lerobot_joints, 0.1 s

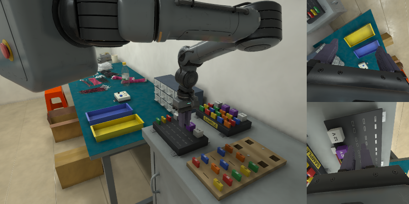R joints 84 45 -112 110 -66 -13 89, 403 -226 99, 0 0 -100, -91 42 0, 18. L joints 149 41 -121 139 -65 36 -152, 320 184 415, 0 0 -100, -42 91 0, 94. Torso joints 724. Base. Camera -226 -577 550, 69 57 -44, 62 -78 -3
{"right_j1.pos": 84.3, "right_j2.pos": 44.6, "right_j3.pos": -112.4, "right_j4.pos": 110.3, "right_j5.pos": -66.4, "right_j6.pos": -12.7, "right_j7.pos": 88.7, "right_grip.pos": 19, "left_j1.pos": 149.4, "left_j2.pos": 41.1, "left_j3.pos": -121.5, "left_j4.pos": 138.6, "left_j5.pos": -64.7, "left_j6.pos": 36.4, "left_j7.pos": -151.6, "left_grip.pos": 100, "t1.pos": 724.3, "forward.pos": 0.0, "left.pos": 0.0, "turn_left.pos": 0.0}

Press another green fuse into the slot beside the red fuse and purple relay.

{"right_j1.pos": 84.6, "right_j2.pos": 52.3, "right_j3.pos": -113.1, "right_j4.pos": 110.6, "right_j5.pos": -65.3, "right_j6.pos": -12.5, "right_j7.pos": 81.1, "right_grip.pos": 19, "left_j1.pos": 149.4, "left_j2.pos": 41.1, "left_j3.pos": -121.5, "left_j4.pos": 138.6, "left_j5.pos": -64.7, "left_j6.pos": 36.4, "left_j7.pos": -151.6, "left_grip.pos": 100, "t1.pos": 724.3, "forward.pos": -0.1, "left.pos": 0.1, "turn_left.pos": 0.0}
